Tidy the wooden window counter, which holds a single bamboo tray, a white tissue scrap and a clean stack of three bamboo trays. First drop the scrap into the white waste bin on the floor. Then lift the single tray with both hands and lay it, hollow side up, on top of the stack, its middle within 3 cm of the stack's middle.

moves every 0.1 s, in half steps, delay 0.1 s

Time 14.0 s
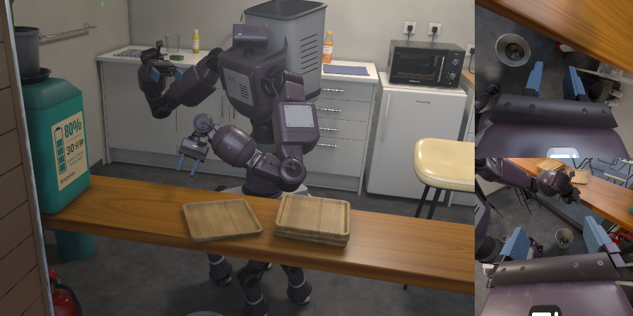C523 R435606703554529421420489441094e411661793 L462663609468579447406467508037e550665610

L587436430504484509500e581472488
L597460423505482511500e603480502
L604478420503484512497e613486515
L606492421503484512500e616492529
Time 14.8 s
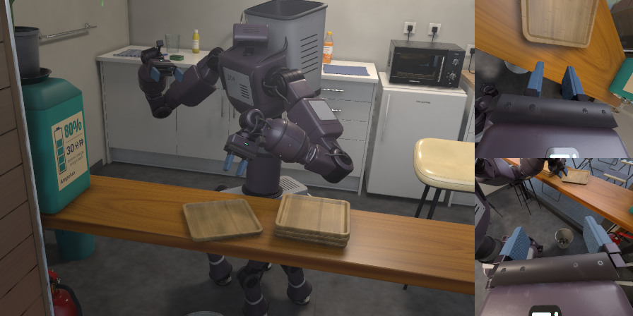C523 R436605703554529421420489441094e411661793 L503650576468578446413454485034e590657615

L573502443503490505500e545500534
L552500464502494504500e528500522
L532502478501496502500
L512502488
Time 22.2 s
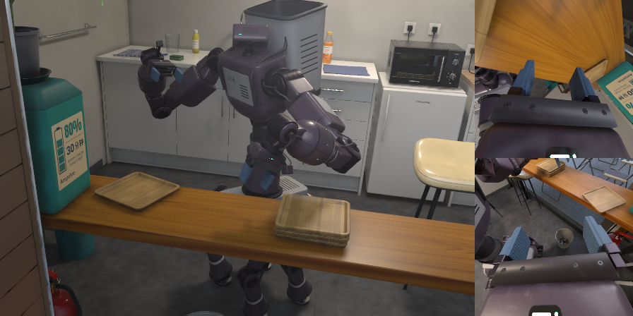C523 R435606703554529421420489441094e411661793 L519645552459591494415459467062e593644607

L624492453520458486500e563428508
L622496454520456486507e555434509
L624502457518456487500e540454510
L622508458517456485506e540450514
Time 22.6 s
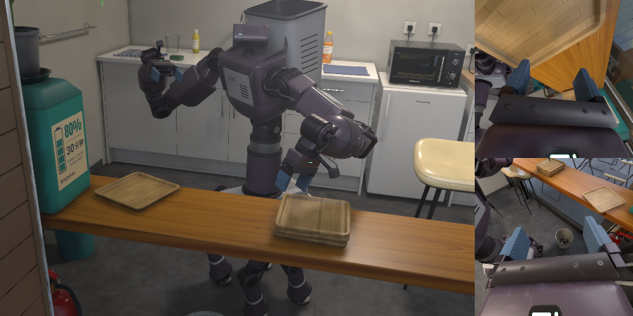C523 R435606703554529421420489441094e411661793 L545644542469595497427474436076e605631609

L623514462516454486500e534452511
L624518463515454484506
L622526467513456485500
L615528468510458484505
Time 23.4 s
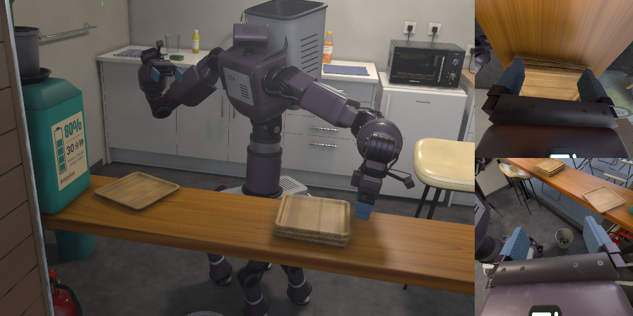C523 R435606703554529421420489441094e411661793 L591652528488599502474499403093e613620612

L516506497501494497500
hold
hold
hold
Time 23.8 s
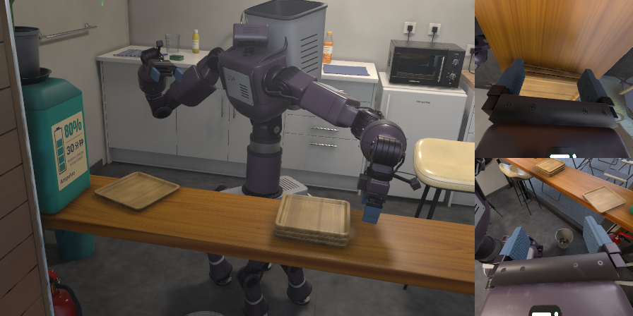C523 R435606703554529421420489441094e411661793 L594653527490599502478500402093e612619611

hold
L496514502
L494530501
L492554502
L488568503
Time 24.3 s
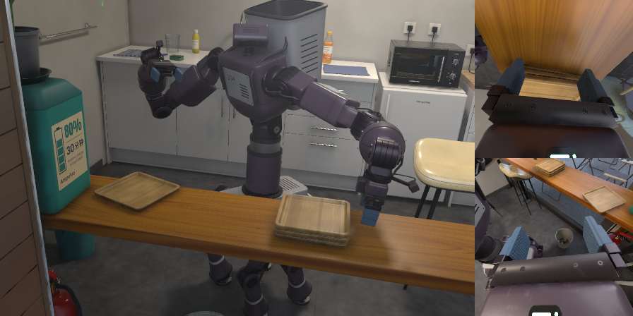C523 R435606703554529421420489441094e411661793 L593656527490599502478500402093e612621611

L491558504
L496536502
L500518500
L500512500
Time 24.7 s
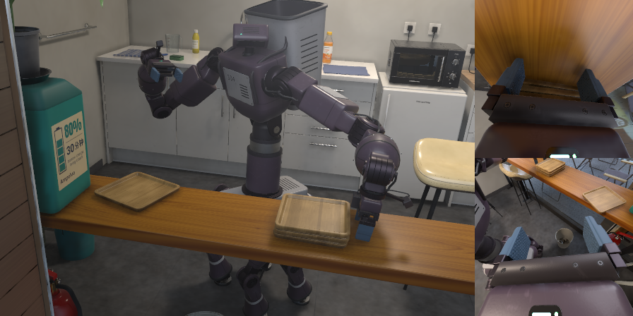C523 R435606703554529421420489441094e411661793 L591668528490599502478500402093e611626612

hold
L500502500
hold
hold
L496500502
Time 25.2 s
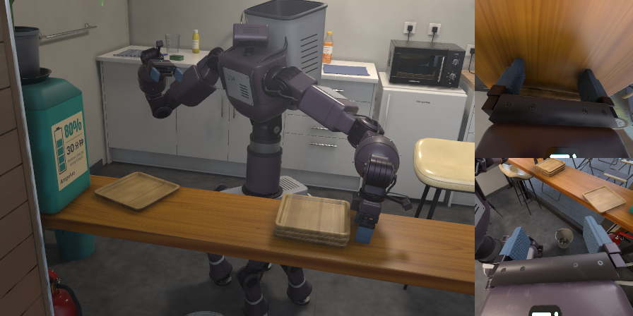C523 R435606703554529421420489441094e411661793 L591669528490599502478500402093e611627612

L492498502
L486496502
L478494504
L469496506
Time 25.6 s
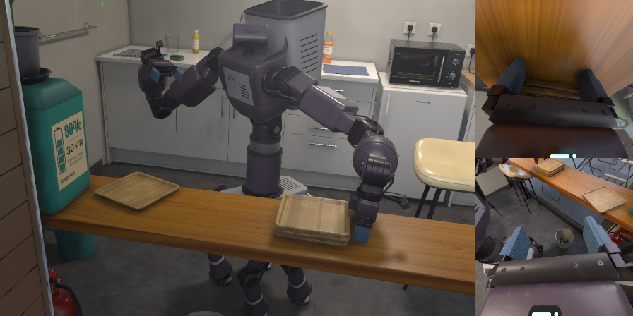C523 R435606703554529421420489441094e411661793 L589668528490599502478500402093e611627612

L462498509
L451498510
L442498512
L439500511
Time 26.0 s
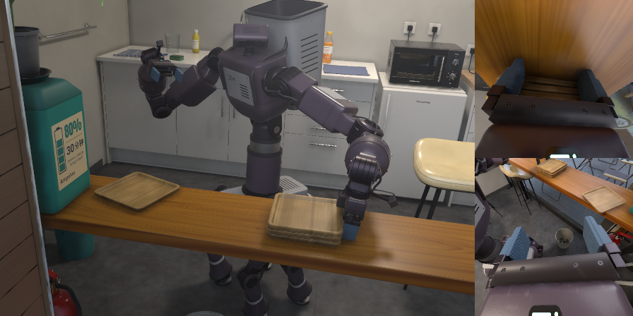C523 R435606703554529421420489441094e411661793 L581668530490599502478500402093e610628612

L440500513
L440500513
L440500513
L442500512
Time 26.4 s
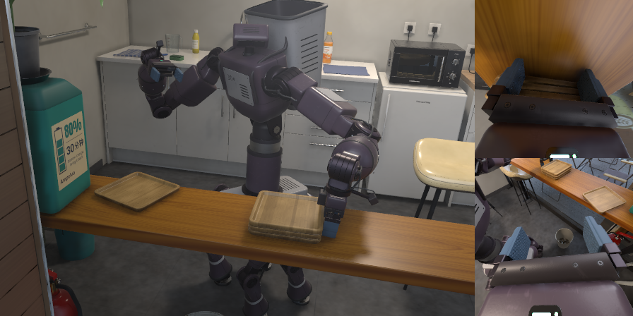C523 R435606703554529421420489441094e411661793 L568668533490599502478500402093e608630611

L440500513
L440500513
L440500513
L442498512
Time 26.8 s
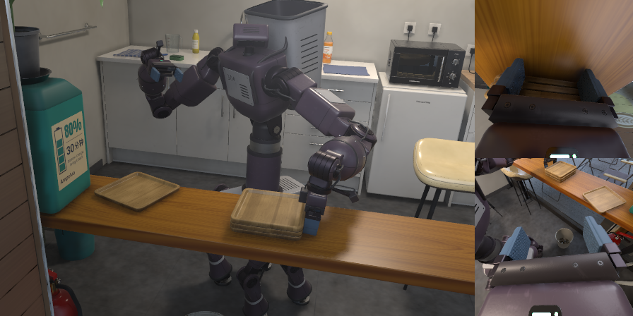C523 R435606703554529421420489441094e411661793 L556668536490599502478500402093e605632610

L442500512
L442500512
L440500513
L440498513
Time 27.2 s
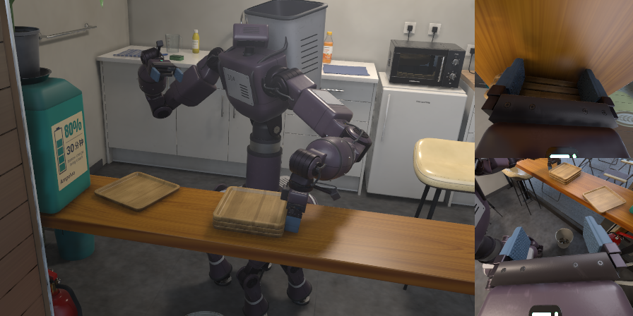C523 R435606703554529421420489441094e411661793 L543668539490599503478500402093e600634607

L442500512
L442500512
L442500512
L446500512
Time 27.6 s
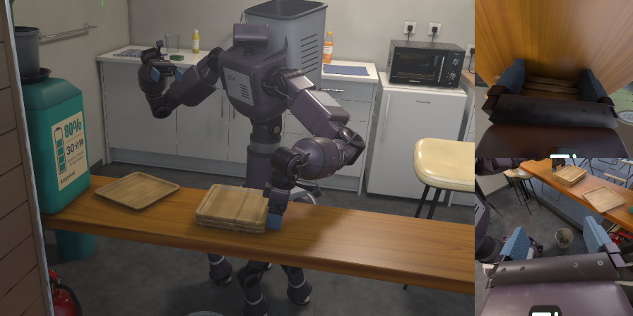C523 R435606703554529421420489441094e411661793 L531668541490599503478500402093e594635604

L454500511
L468500506
L481500502
L492500502
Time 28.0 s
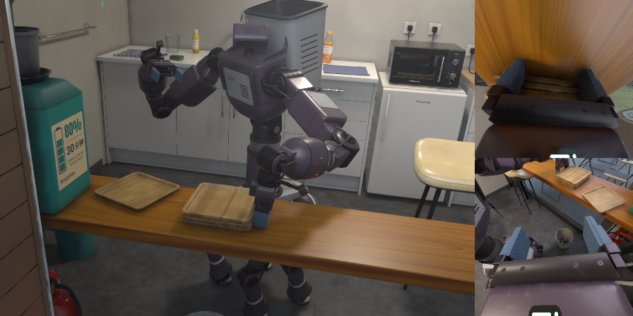C523 R435606703554529421420489441094e411661793 L523668543490599502478500402093e589637602

hold
L504498500
L510494498
L520482495
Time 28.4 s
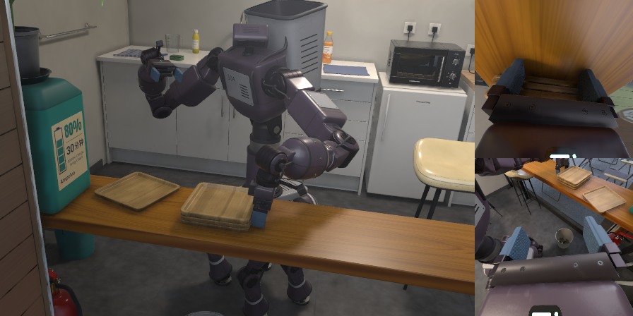C523 R435606703554529421420489441094e411661793 L522668544490599503478500402093e589637602

L526470494
L522450496
L512436497e517450490
L505444497e515446489
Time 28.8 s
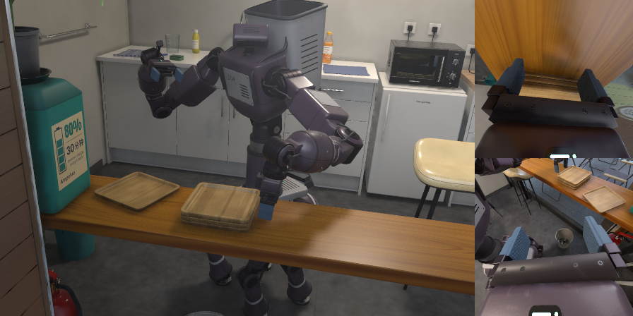C523 R435606703554529421420489441094e411661793 L527659542489599502478500402093e591633602

L504466498e510460493
L502484499
hold
hold
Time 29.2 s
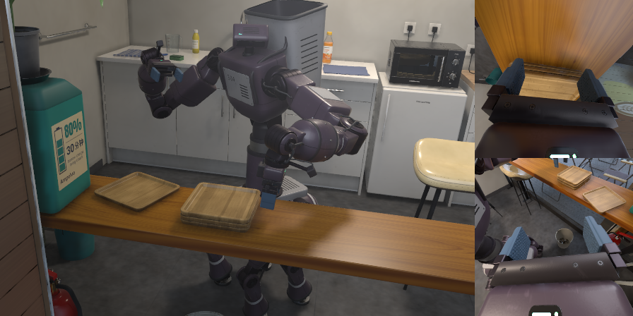C523 R435606703554529421420489441094e411661793 L527653542490599503478500402093e594624600

hold
L492494502496506502500
R499500498 L478486504494516505493
R496508486505504497500 L456472505490528511500
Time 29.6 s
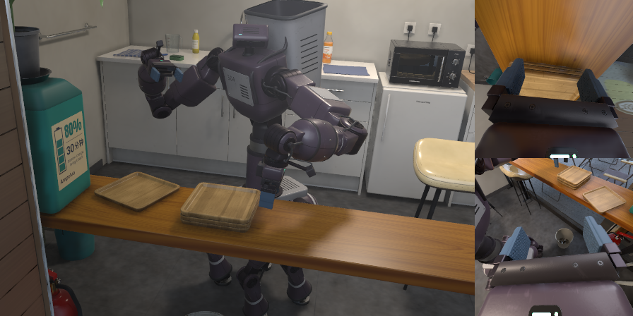C523 R435606703554529421420489441094e411661793 L526652543489599501475498403093e594624600

R492516469511508495490 L438464505487540515485
R485530441519514489500 L422462508482550517500
R477544414525522484482 L412466511478554519492
R473554396531528481500 L408476510475556518500
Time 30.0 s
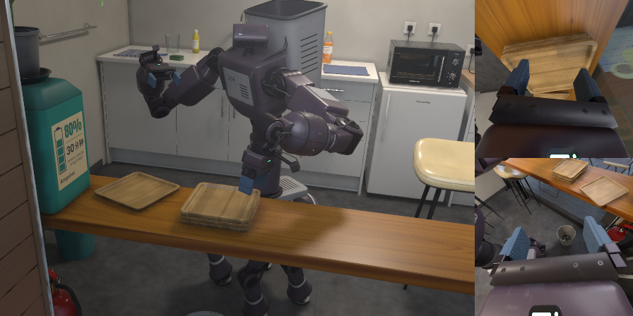C523 R433611694549534420415500447087e409659790 L512645544477597495447484417072e589624598

R470558386534534479487e491490429 L405484509473556517493
R469560382534536477500e497492419 L403496510470554516500
R469560382532536478492e501492418 L401504511467554515492
R468560385530538479500e506490415 L400512514465554514500
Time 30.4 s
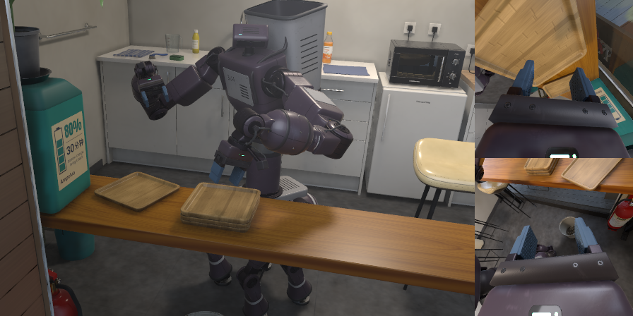C523 R426623669536547420407524472061e408657775 L491642547462592488422461451057e581626595

R467558383528540480491 L400518512462552513493
R469558382526542479500 L400522512459550513500
R469560382524544480492 L400522512459548511492
R470560384524544480500 L400522514458546509500
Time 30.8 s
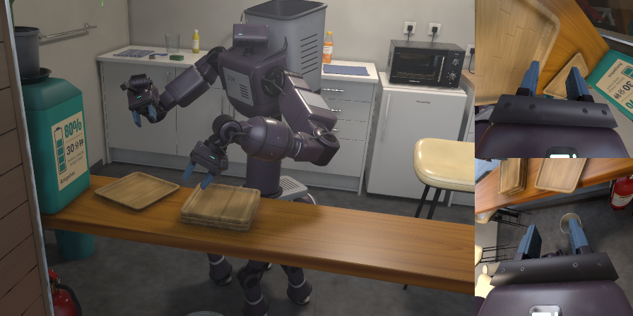C523 R419636644521559422409541506044e410655756 L470646550448583480416446496042e571632594

R469556388520544482494 L404520512457544507495
R474550402516540483500 L417516511461536505500
R478542420512534488500 L434514509467528505500
R485528445507524492500 L454510506478520504500
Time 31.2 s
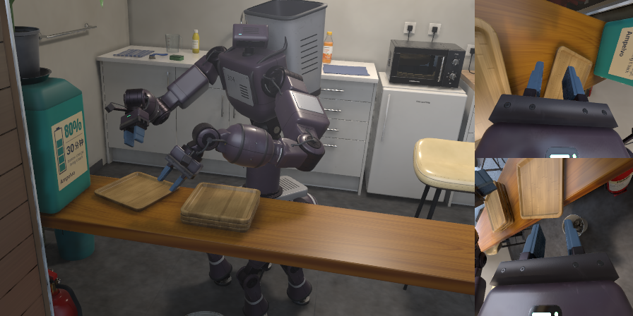C523 R413647622507568427422549538036e416651737 L451649552437573474423448537035e559637593

R493516466505514496500 L475506503487512502500
R495506485504508498500 L488502503
R497502495502504499497 L496502502498500501500
R498502501500500500497
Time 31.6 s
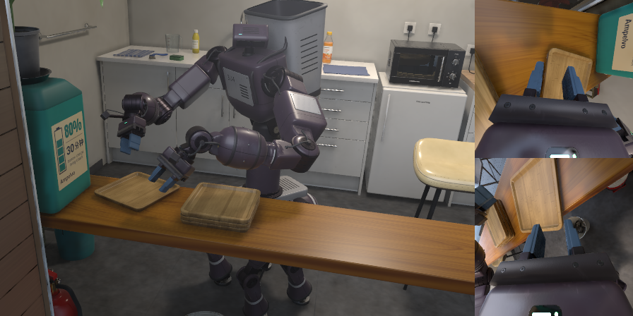C523 R412650616502570429427550547036e419648730 L445650553435570473427450547035e555638593

R500500500500500500497
R500500500
hold
hold
R499510494500500500489 L494508496500500500487
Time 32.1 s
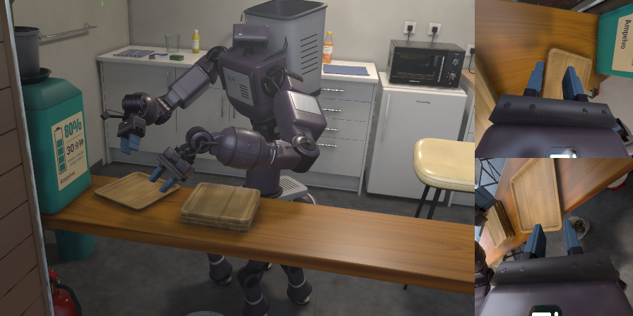C523 R412651615502570429427550547033e419648729 L445650553434570472427450547035e555639593

R500522482 L484518494
R499540465 L470534488
R500552453 L461546483
R500554458 L465546486
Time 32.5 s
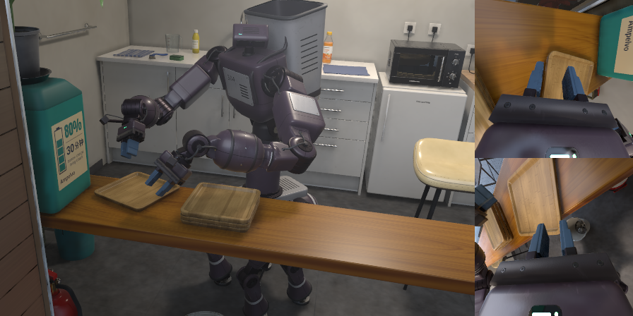C523 R411655612502570429427550547022e421648727 L442654552434570472427450547033e552640594

R503544468 L476536491
R502532481 L487524495
R501524488 L492520497
R498516492 L495514498
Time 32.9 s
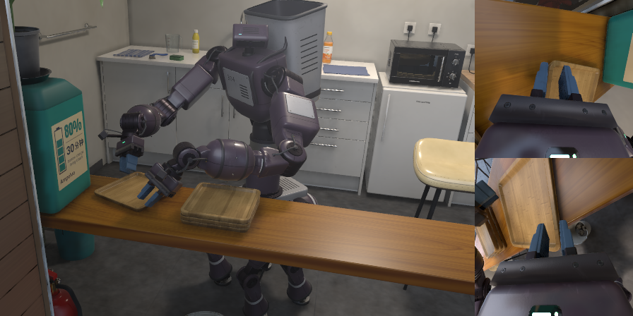C523 R412665605502570429427550547022e426647722 L436662549434570472427450547022e546643595

R500510496 L496508500
hold
hold
hold
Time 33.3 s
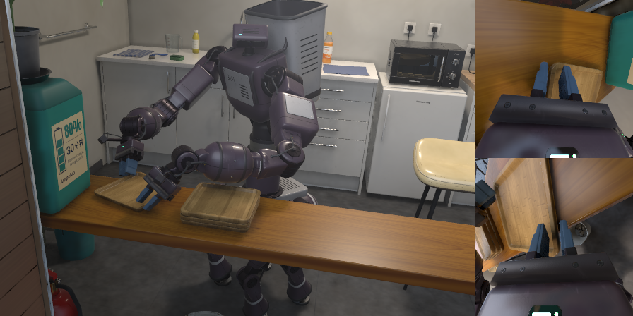C523 R412668603502570429427550547022e427647721 L435664549434570472427450547022e545644596

L500504500
R500500500500500500478 L498506501500500500478
hold
hold
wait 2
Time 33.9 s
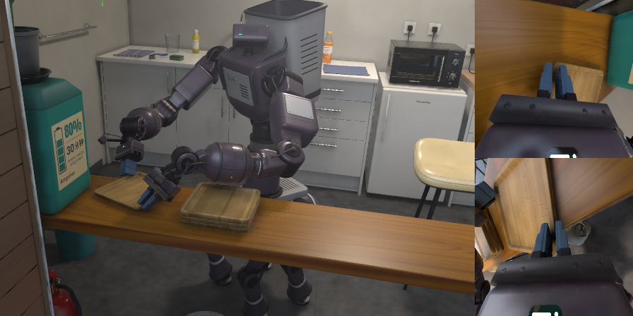C523 R412668604502570429427550547011e427647721 L435665549434570472427450547010e544645596

hold
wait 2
R500498500497500499500
Re488492503
R502498499e477480507
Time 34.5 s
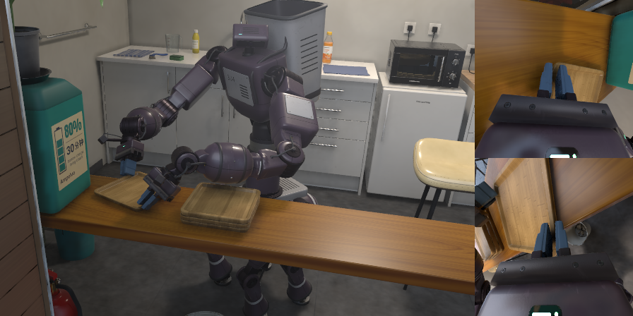C523 R412668604502570429427550547010e427647721 L435665549434570472427450547010e544645596

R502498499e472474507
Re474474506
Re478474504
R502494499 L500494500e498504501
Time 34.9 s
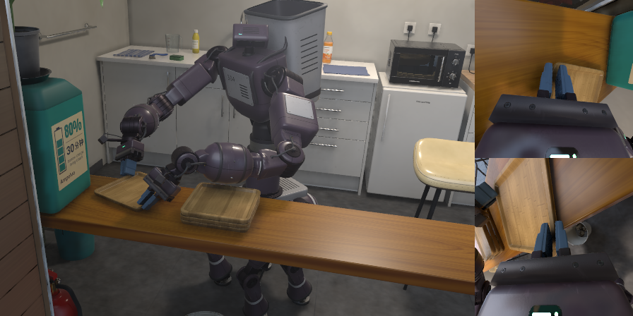C523 R411668603502570429428550547010e421642722 L435665549434570472427450547010e545645596

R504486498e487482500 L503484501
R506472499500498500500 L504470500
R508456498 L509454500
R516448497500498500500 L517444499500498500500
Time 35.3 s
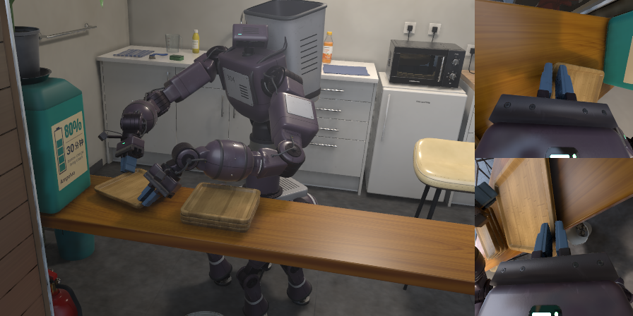C523 R412663603502570429428550547010e418638723 L436661549434570472427450547010e545644596

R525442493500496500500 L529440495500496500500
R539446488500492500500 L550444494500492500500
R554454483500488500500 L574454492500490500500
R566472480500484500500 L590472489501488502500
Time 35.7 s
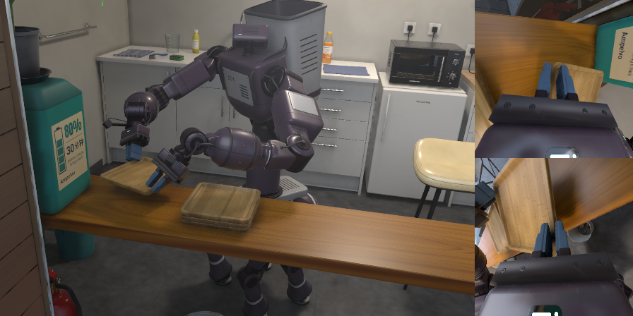C523 R419652601504570429426550545010e417632720 L445649548436570469425450544014e551638593

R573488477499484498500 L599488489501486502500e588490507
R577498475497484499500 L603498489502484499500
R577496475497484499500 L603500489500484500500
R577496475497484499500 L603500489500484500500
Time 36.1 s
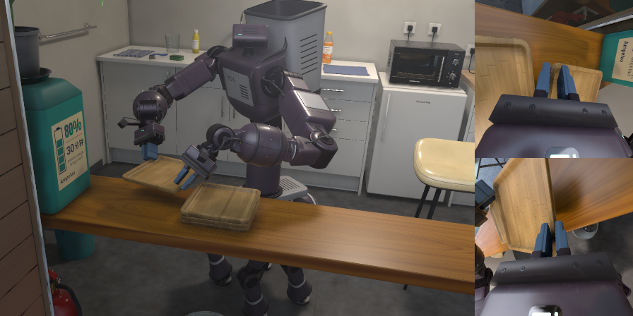C523 R434650596512570430421550536010e422631715 L466646546439570463421450535017e570635594

R578498474499486498500 L604502491500486500500e586486528
R580500473500484500500 L604502491500486500500e582492532
R580500473500484500500 L602500492500484500500e579494536
R578500474497484499500 L600500492500484500500e573496538
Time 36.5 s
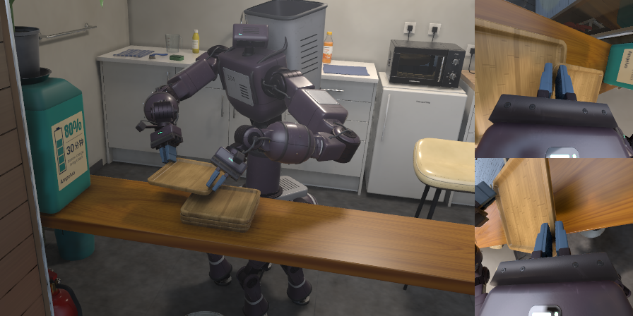C523 R451649590520570432418550527010e430629708 L488646544443570456418450527010e589632600

R571500477497486499500 L591502492500486500500e562500537
R558506482500488500500e531486477 L573510494502488499500e546508531
R538514487499492498500e517484485 L547516496502492499500
R515514495e504488494 L521516497
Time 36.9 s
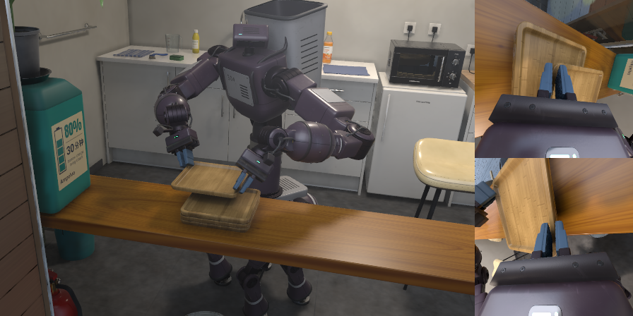C523 R465650585526570434416550520010e438627702 L505647542447570452416450519010e602632607

R504510500e497494499 L504510500
Re497498499 L500506500
hold
hold
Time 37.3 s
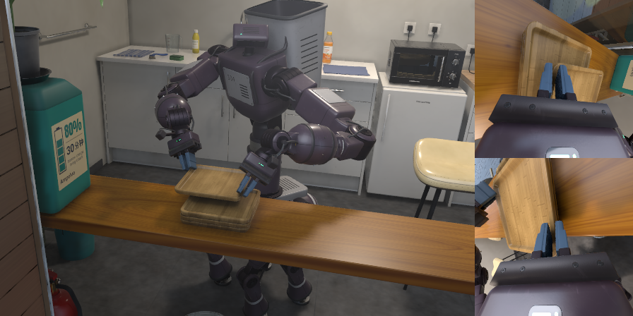C523 R466652585527570434416550519010e439625701 L507649542448570451415450519010e604633609

R501498502
hold
R500500500
R500502500 L500504500
R500506500 L500508500
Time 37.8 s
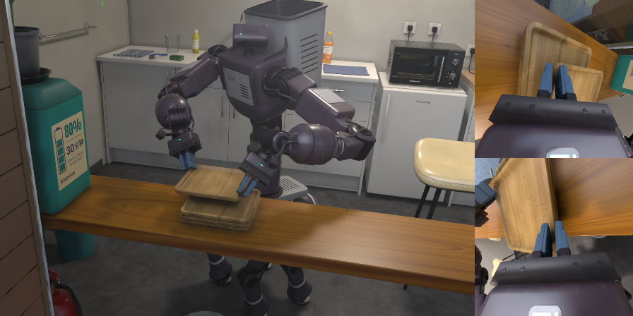C523 R466652585526570434416550519010e439625701 L507649542448570451415450519010e604633609

R500514500 L500514500
R500518500 L500518500
R498516501 L498518501
R498510501 L498512501
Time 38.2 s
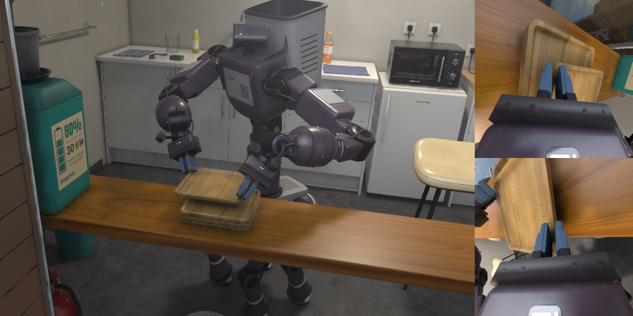C523 R466655585527570434416550519010e439627701 L507652542448570451415450519010e604634610

R501506502 L500508500
R503504501
hold
hold
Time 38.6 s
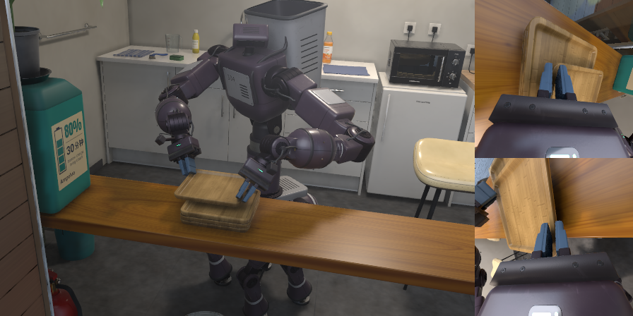C523 R466657585527570433416550519010e439627701 L507654542448570451416450519010e604635610

R500500500 L500504500
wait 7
R500500500500500500516
R500502500
R502504499501498502500e497492499
Re497490499
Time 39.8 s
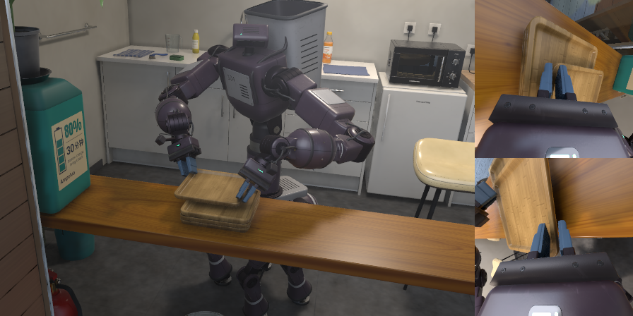C523 R466657585527570434416550519025e439627701 L507654542448570452416450518010e604635610

hold
hold
hold
R500498500
hold
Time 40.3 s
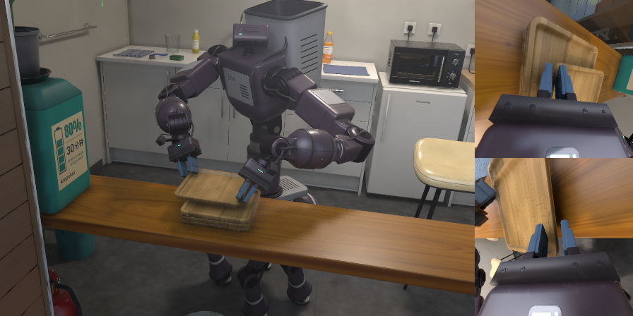C523 R466657585527570434415550519026e439626701 L507654542448570451416450518010e604635610

R497492504
R495486509
R492472521 L502498495497500499500
R491460537500500500512 L504494489496500497500
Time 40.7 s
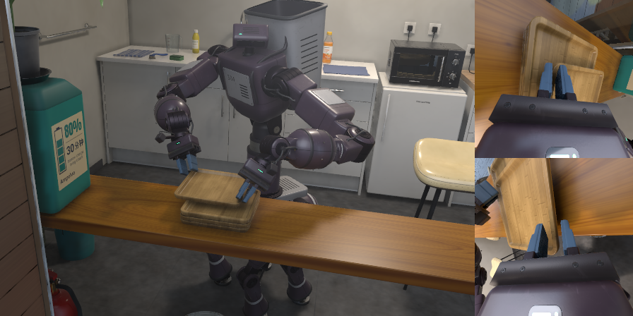C523 R465655586526570434415550519026e437626702 L507654542448570451416450519010e604635610

R489454561 L509492478496500495500
R492454586499500498526 L513494467
R494460605 L515496457
R496468613502500499535 L519498451
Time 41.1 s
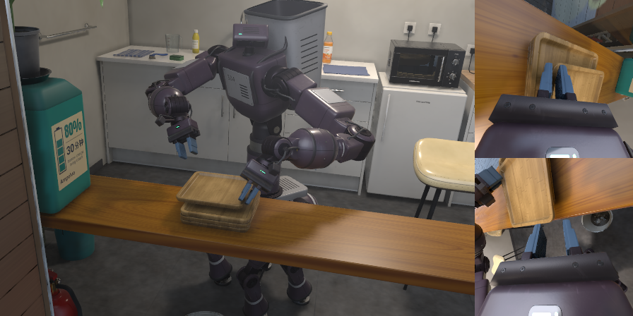C523 R463645601526570433416550519039e424625711 L509653537449570450414452520010e603633609

R497470616 L520498453500498500500
R500472617500498500516 L518500458
R499474606500498500500 L511500471
R499478591502498499504 L507500481
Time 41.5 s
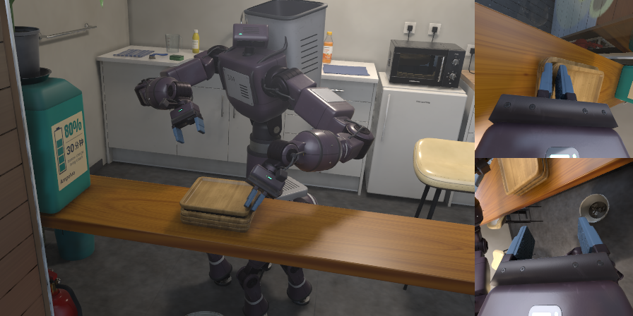C523 R463638626526570433415550519077e410627727 L512653527449570450414452519010e601631607

R500484566 L504502489501500502500
R500490542 L503506496504500505516
R499494521500500500500 L500506500
hold
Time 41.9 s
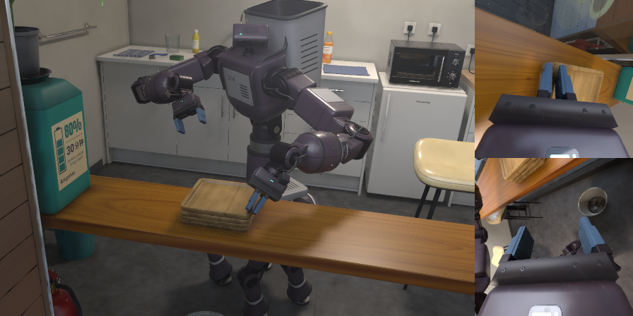C523 R463635639527570434415550519081e403628737 L513654525448570451415450519010e601631606

hold
hold
hold
hold
hold
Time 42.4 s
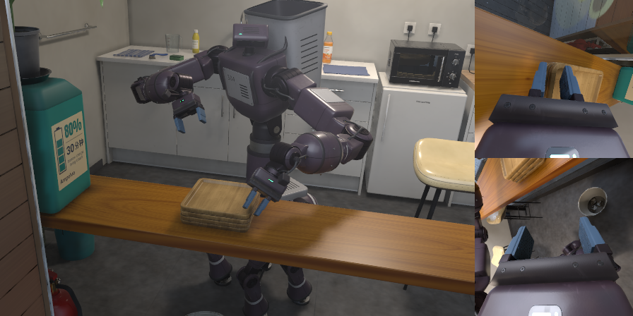C523 R463635639527570434415550519081e403628738 L513653525448570451415450518026e601631606

L500498500
hold
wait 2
L504492503
L508482507
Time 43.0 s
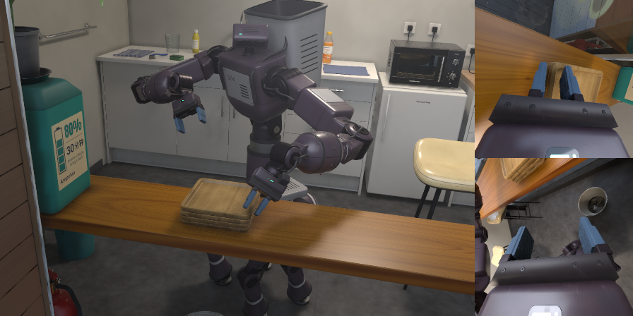C523 R463635639527570434415550519081e403628738 L513653525448570451415450518026e601631606

L510464513e513490505
L509452520503498501507
L490450525515486499500
R500500500 L465454530528474498518
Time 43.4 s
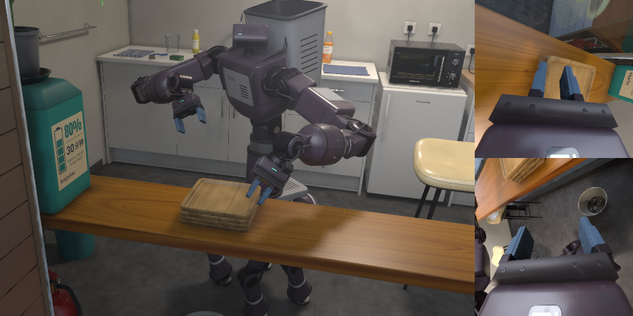C523 R463635639527570434415550519081e403628737 L515645529449571452415449516026e603629607

L436466533537464498500
L418480532543458497521
L419488529539456495500e423446450
L429490527533458495500
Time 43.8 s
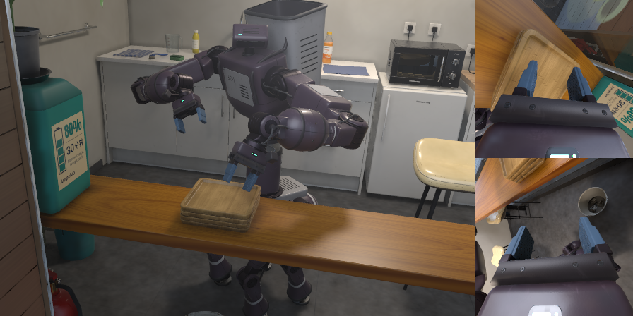C523 R463635639527570434415550519081e403628737 L500639536462584462415452478054e593619599

L434494529531458494511
L433502532530456493500e411512471
L429508533529456491510e400532476
L423516539528452489500
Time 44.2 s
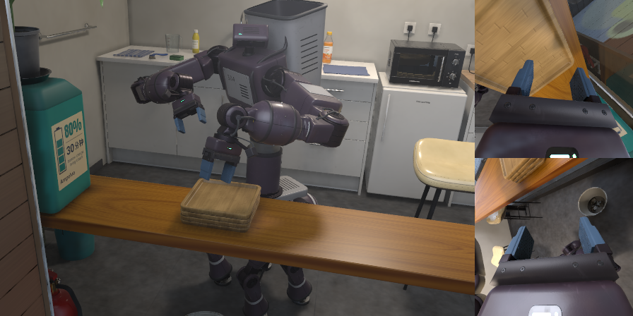C523 R463635639527570434415550519081e403628738 L486639542479594472426466442072e576615591

L420522542529446486510
L419528545525444484500e386518492
L425532547522446481507e398496495
L436528541516452483500e419480496
